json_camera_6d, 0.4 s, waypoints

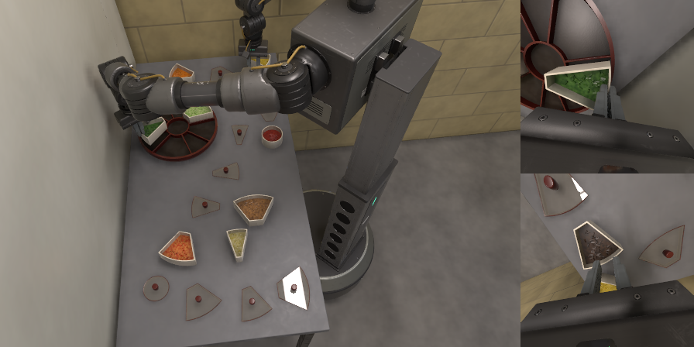R -26 -426 1650, 0 54 84, -100 -6 4, 22. L -430 -149 1476, 1 54 84, -80 51 -32, 3. Base. Camera 1257, 0 -54 -84
{"right": {"position": [-0.026, -0.426, 1.650], "rotation": [-0.070, 0.837, -0.543, -0.998, -0.056, 0.042], "gripper": 0.022}, "left": {"position": [-0.430, -0.149, 1.476], "rotation": [0.602, 0.667, -0.438, -0.798, 0.509, -0.322], "gripper": 0.003}, "base": [0.000, 0.000, 0.000]}

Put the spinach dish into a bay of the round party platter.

{"right": {"position": [-0.026, -0.426, 1.650], "rotation": [-0.063, 0.841, -0.538, -0.998, -0.053, 0.034], "gripper": 0.022}, "left": {"position": [-0.431, -0.128, 1.507], "rotation": [0.603, 0.667, -0.438, -0.798, 0.510, -0.321], "gripper": 0.000}, "base": [0.000, 0.000, -0.001]}
